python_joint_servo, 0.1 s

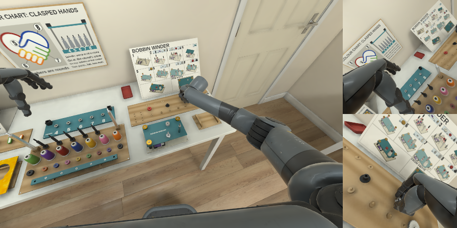R joints 47 29 -55 62 37 -44 33, 724 -138 17, 0 0 -100, 97 24 0, 10, tips 17 32 124, 25 58 125, 6 58 124, -14 43 56. L joints 3 57 22 131 58 -95 24, 480 399 324, 0 1 -100, -100 -1 0, 96, tips 17 13 122, 29 -106 123, 6 -107 125, -18 -107 121. Torso joints 704. Base. Head -5 52. Camera 125 -6 646, 61 -5 -79, -9 -100 0
right.servo_j([0.823, 0.505, -0.966, 1.085, 0.647, -0.767, 0.570])
right.gripper.move(0.010)
right.move_thumb(0.017, 0.032, 0.124)
right.move_index(0.025, 0.058, 0.125)
right.move_middle(0.006, 0.058, 0.124)
right.move_ring(-0.014, 0.043, 0.056)
left.servo_j([0.044, 1.003, 0.387, 2.279, 1.021, -1.666, 0.417])
left.gripper.move(0.096)
left.move_thumb(0.017, 0.013, 0.122)
left.move_index(0.029, -0.106, 0.123)
left.move_middle(0.006, -0.107, 0.125)
left.move_ring(-0.018, -0.107, 0.121)
torso.move(0.704)
base.move(0.000, 0.000, 0.000)
head.move(-0.086, 0.906)

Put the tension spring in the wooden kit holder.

right.gripper.move(0.027)
right.move_thumb(0.017, 0.022, 0.124)
right.move_index(0.026, 0.069, 0.125)
right.move_middle(0.006, 0.069, 0.125)
right.move_ring(-0.014, 0.042, 0.061)
head.move(-0.088, 0.905)
